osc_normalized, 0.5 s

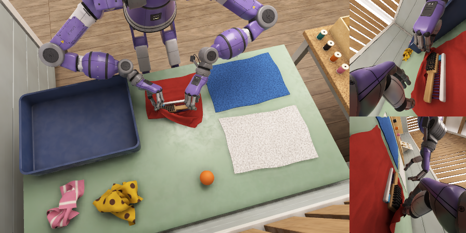R 439 -93 57, 74 0 -67, 30 90 32, 0, tips 15 40 125, 21 50 126, 7 49 125, -13 47 122. L 472 69 74, 44 0 -90, -56 78 -27, 35, tips 14 -22 124, 22 -72 125, 4 -71 126, -13 -71 121. Base. Camera 883 -133 1040, -36 10 -93, 25 97 1

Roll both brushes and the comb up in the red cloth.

[0.000, 0.000, 0.000, 0.000, 0.000, 0.000, 1.00, 0.000, 0.000, 0.000, 0.000, 0.000, 0.000, 0.000, 0.000, 0.000, 0.000, 0.000, 0.000, 0.155, -0.011, -0.015, -0.114, 0.375, 0.326, 0.31, 0.005, -0.006, 0.006, -0.006, 0.007, 0.000, 0.000, 0.000, 0.000, 0.000, 0.000, 0.000, 0.000, 0.000, 0.000]
